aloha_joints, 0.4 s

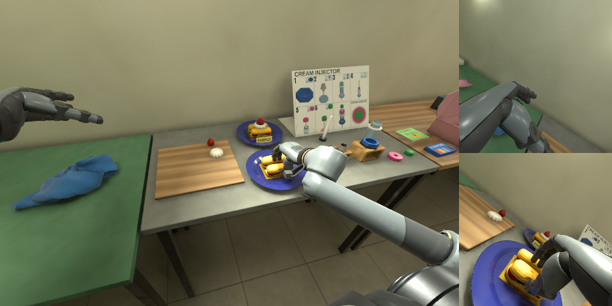R joints -24 63 6 133 20 -50 52, 506 -392 55, 34 -5 -94, 93 -14 34, 34, tips 16 22 124, 26 72 125, 6 72 125, -13 40 67. L joints 48 69 -12 121 -123 70 -75, 573 112 332, 49 -70 -52, -84 -55 -5, 96, tips 17 13 122, 29 -106 123, 6 -107 125, -18 -107 121. Torso joints 587. Base. Head -23 39. Camera 129 -34 503, 71 -31 -63, -40 -92 0
[0.835, 1.208, -0.214, 2.106, -2.152, 1.221, -1.302, 1.00, 0.017, 0.013, 0.122, 0.029, -0.106, 0.123, 0.006, -0.107, 0.125, -0.018, -0.107, 0.121, -0.423, 1.104, 0.109, 2.320, 0.344, -0.867, 0.900, 0.35, 0.016, 0.022, 0.124, 0.026, 0.072, 0.125, 0.006, 0.072, 0.125, -0.013, 0.040, 0.067, 0.587, 0.000, 0.000, 0.000, -0.406, 0.683]

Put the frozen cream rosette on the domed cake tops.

[0.835, 1.208, -0.214, 2.107, -2.153, 1.221, -1.302, 1.00, 0.017, 0.013, 0.122, 0.029, -0.106, 0.124, 0.006, -0.107, 0.125, -0.018, -0.107, 0.121, -0.416, 1.109, 0.112, 2.320, 0.354, -0.874, 0.900, 0.36, 0.017, 0.021, 0.124, 0.026, 0.072, 0.125, 0.006, 0.072, 0.125, -0.013, 0.040, 0.067, 0.587, 0.000, 0.000, 0.000, -0.407, 0.683]
